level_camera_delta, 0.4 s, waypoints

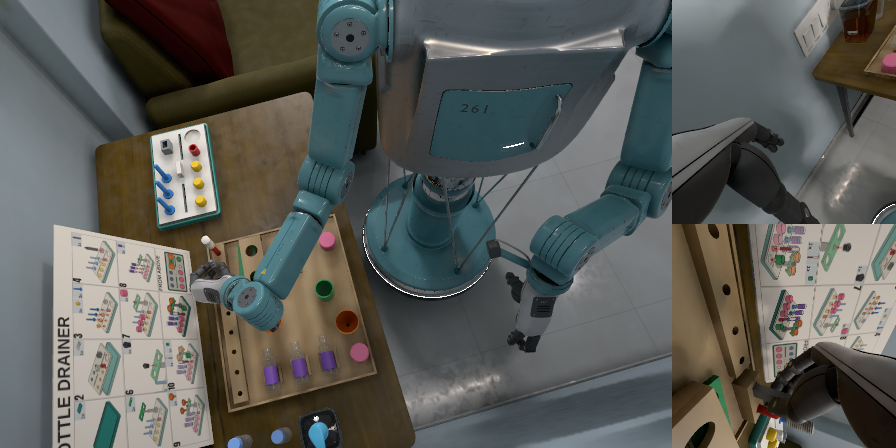R -323 897 284, -17 64 75, -98 0 -22, 7, tips 15 35 125, 24 57 126, 6 58 126. L 266 835 174, 0 96 28, -1 -28 96, 96, tips 15 12 123, 21 -106 124, 4 -106 125. Base. Camera 1717, -7 92 39, 100 7 0

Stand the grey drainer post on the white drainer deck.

R500496500500500500493t502517494i498493497m500495496 L500500500 B500500500
